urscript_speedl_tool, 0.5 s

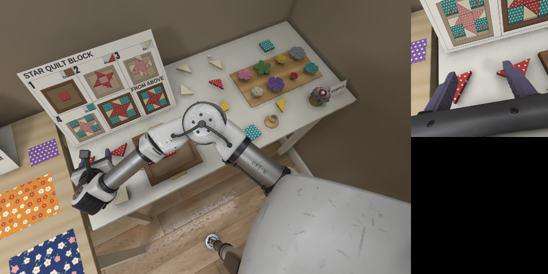R -351 743 239, -32 63 71, 91 -1 42, 71. Base. Camera 814, 3 92 39, 100 -3 0

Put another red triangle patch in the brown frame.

speedl(in_tool([0.004, -0.082, 0.034, 0.28, 0.10, -0.21]), a=5)
rq_move(91)
set_base([0.000, 0.000, 0.000])
